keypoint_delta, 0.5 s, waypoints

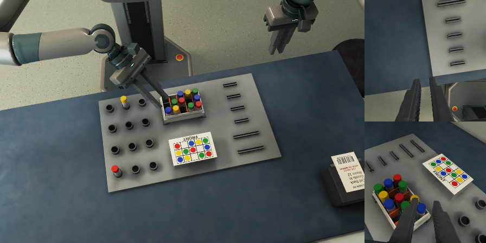R -72 867 478, 60 70 -38, -55 1 -84, 28. L 290 778 611, 0 100 0, -98 0 -20, 17. Base. Camera 1791, 0 91 42, 100 0 0

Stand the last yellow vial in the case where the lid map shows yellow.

R373511539498501498498500498 L499499500500501500500501500
